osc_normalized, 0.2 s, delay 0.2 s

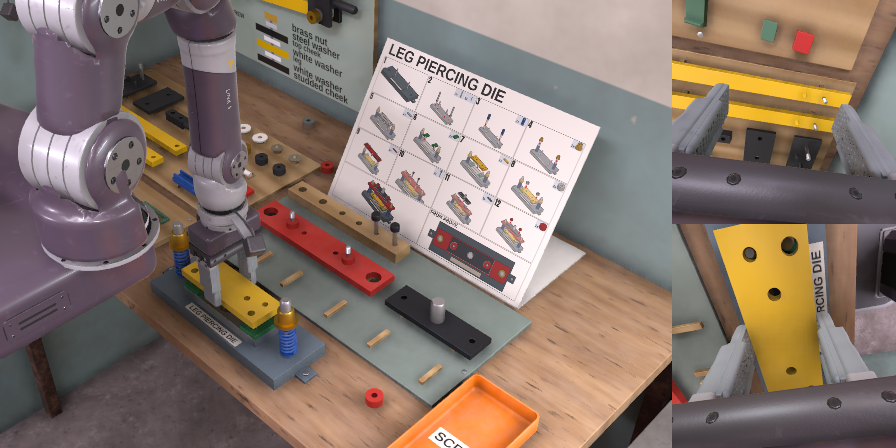R 277 -124 67, -1 0 -100, -100 1 1, 56. L 398 504 162, 0 0 -100, 0 100 0, 94. Base. Camera -303 -929 934, 56 56 -61, 71 -71 0

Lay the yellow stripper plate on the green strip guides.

[-0.005, -0.002, -0.032, 0.000, 0.000, 0.000, 0.03, -0.003, 0.000, 0.001, 0.000, 0.000, 0.000, -1.00, 0.000, 0.000, 0.000]
